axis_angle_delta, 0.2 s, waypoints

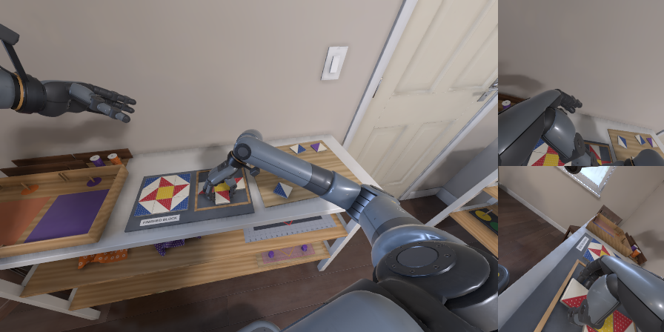R 524 -100 27, -7 2 -100, 22 98 1, 47, tips 17 16 124, 27 79 124, 6 79 125, -13 42 58. L 608 78 338, -7 -81 -58, -99 -3 17, 96, tips 17 13 122, 29 -106 124, 6 -107 125, -18 -107 121. Camera 126 -33 530, 68 -29 -68, -39 -92 0

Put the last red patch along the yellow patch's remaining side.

right position: -0.1 0.0 -0.3; rotation: -0.20 -0.98 0.00 5.0; gripper: 3.2; thumb: 0.0 0.5 -0.1; index: 0.0 -0.2 0.0; middle: 0.0 -0.3 -0.1; ring: 0.0 0.0 0.0
left position: 0.0 0.0 0.0
